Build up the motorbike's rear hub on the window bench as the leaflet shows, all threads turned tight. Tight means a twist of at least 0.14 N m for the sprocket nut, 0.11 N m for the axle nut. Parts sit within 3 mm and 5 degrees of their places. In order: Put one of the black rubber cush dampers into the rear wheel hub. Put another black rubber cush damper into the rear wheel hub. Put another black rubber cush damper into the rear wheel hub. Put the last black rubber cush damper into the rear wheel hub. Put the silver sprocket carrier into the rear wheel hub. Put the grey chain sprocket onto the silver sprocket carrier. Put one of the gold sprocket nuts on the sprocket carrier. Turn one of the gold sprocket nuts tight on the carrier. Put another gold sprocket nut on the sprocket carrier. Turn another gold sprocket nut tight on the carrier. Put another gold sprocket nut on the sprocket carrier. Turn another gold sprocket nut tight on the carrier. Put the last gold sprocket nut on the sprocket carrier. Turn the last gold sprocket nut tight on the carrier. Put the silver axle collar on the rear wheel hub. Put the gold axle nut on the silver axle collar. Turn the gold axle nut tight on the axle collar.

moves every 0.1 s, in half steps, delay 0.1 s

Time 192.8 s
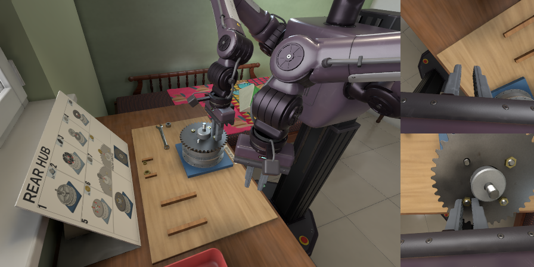C538 R512608386500600500477500597013e509502453 L529598329500600500405500530019e591506293

R502498498500608500500
R500498498500610500500e482528500
R500498498500610500500
R498498498500608500500e486524502
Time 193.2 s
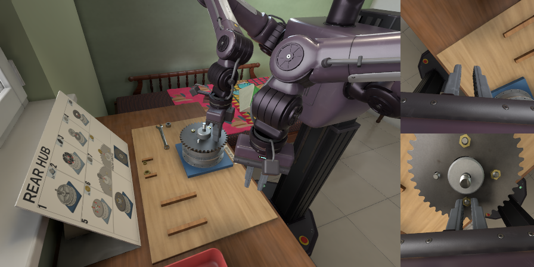C538 R512608385500600500557500582012e505508454 L529598329500600500405500530019e591506293

R498498498498608500510
R498498500498610500506e486524504
R498498502500594500500
R502500502500516500500
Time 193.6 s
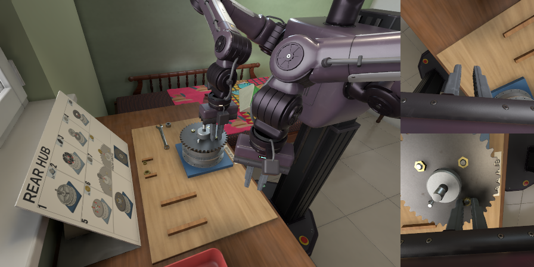C538 R511608385500600500599500517018e502513454 L529598329500600500405500530019e591506293

R504500503500434500500e508486497
R507498505500396500500
R505498505500390500500
R503500506500392500500e514476496
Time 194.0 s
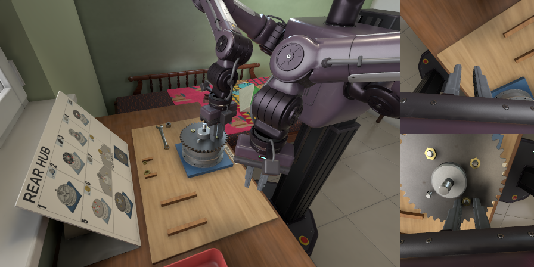C538 R512608385500600500568500573018e504509454 L529598329500600500405500530019e591506293

R503500506500390500500
R503498506500390500500
R503498508500392500488e518474498
R501498508498392500500e520472496
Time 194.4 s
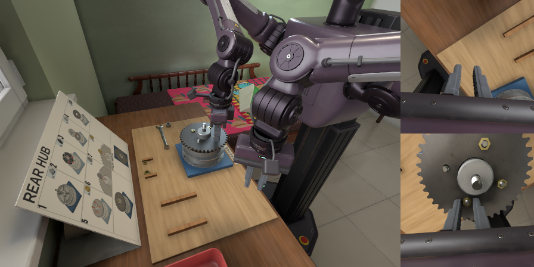C538 R512608386500600500491500600018e508504453 L529598329500600500405500530019e591506293

R501498506500398500500e516478496
R501500506500438500500
R500500504500480500500
hold
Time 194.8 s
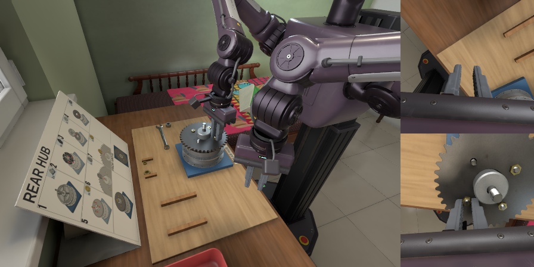C538 R512608387500600500445500584012e510500453 L529598329500600500405500530019e591506293

hold
hold
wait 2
R502498500500546500500
R502500498500592500500e484522502
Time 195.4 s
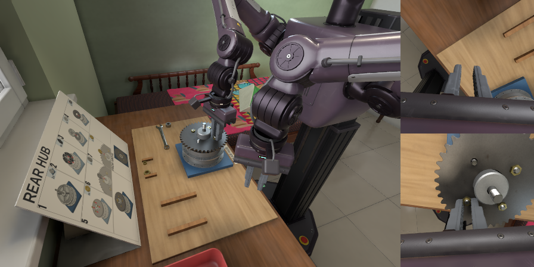C538 R512608386500600500458500591012e509502453 L529598329500600500405500530019e591506293

R501498496500608500500
R500498498498610500500
R500498498498608500500e484524502
R500500498500610500500
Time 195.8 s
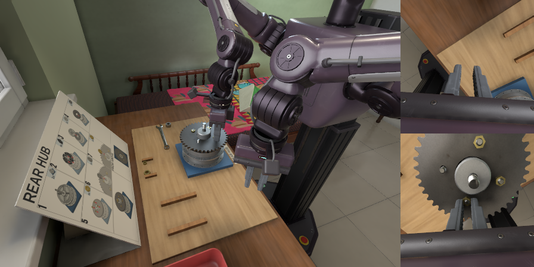C538 R512608385500600500539500592012e506507454 L529598329500600500405500530019e591506293

R498500498500610500500
R498498500500608500510e488522499
R498498502500608500506
R498498502500594500500
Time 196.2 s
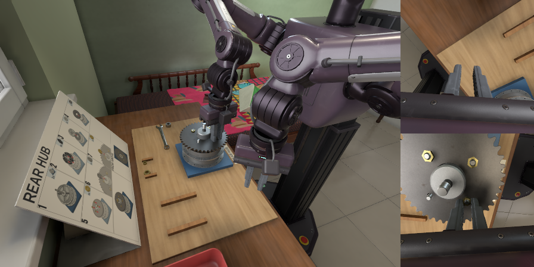C538 R511608385500600500594500533012e503512454 L529598329500600500405500530019e591506293

R500498502500516500500
R504500503500434500500e508484497
R506500503500398498500
R506498503500390500500e514476496
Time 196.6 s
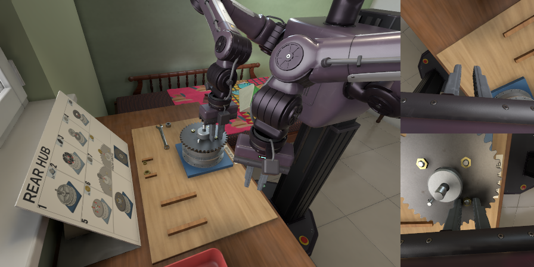C538 R511608385500600500582500557018e504511454 L529598329500600500405500530019e591506293

R505498505500390500500
R503498508500392500500e514476498
R503500508500392500500e516474498
R503500508498390500488e518474496
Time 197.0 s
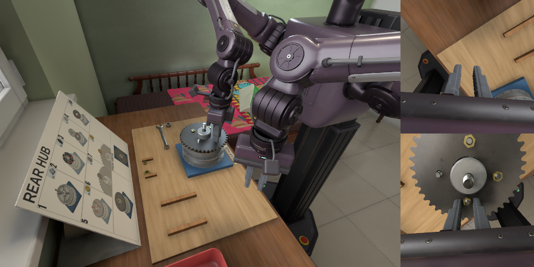C538 R512608386500600500512500599018e507505453 L529598329500600500405500530019e591506293

R501498506498392500500
R499498506500408500500
R500500504500484500500
R502498500500566500500
